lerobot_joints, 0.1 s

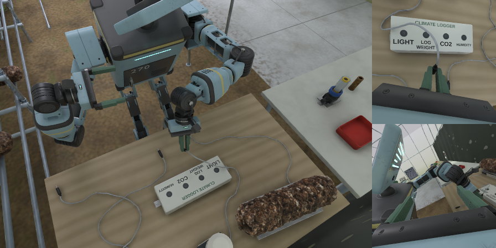R joints 70 32 15 126 -61 87 6, 365 -205 1213, 8 99 -9, 96 -10 -25, 110. L joints 123 10 -90 91 73 -79 -108, 559 -48 973, 39 -15 -91, -21 -98 7, 10. Torso joints 392. Base. Camera 929 -266 1768, -48 29 -83, 46 89 3
{"right_j1.pos": 69.7, "right_j2.pos": 32.3, "right_j3.pos": 15.3, "right_j4.pos": 126.4, "right_j5.pos": -60.6, "right_j6.pos": 86.7, "right_j7.pos": 5.5, "right_grip.pos": 100, "left_j1.pos": 123.0, "left_j2.pos": 10.3, "left_j3.pos": -89.6, "left_j4.pos": 91.0, "left_j5.pos": 73.2, "left_j6.pos": -78.8, "left_j7.pos": -108.5, "left_grip.pos": 9, "t1.pos": 392.0, "forward.pos": 0.0, "left.pos": 0.0, "turn_left.pos": 0.0}

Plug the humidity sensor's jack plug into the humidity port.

{"right_j1.pos": 69.6, "right_j2.pos": 32.2, "right_j3.pos": 15.4, "right_j4.pos": 126.4, "right_j5.pos": -60.6, "right_j6.pos": 86.7, "right_j7.pos": 5.5, "right_grip.pos": 100, "left_j1.pos": 122.3, "left_j2.pos": 4.2, "left_j3.pos": -91.6, "left_j4.pos": 85.7, "left_j5.pos": 63.3, "left_j6.pos": -73.4, "left_j7.pos": -107.1, "left_grip.pos": 0, "t1.pos": 392.0, "forward.pos": 0.0, "left.pos": -0.2, "turn_left.pos": 0.0}
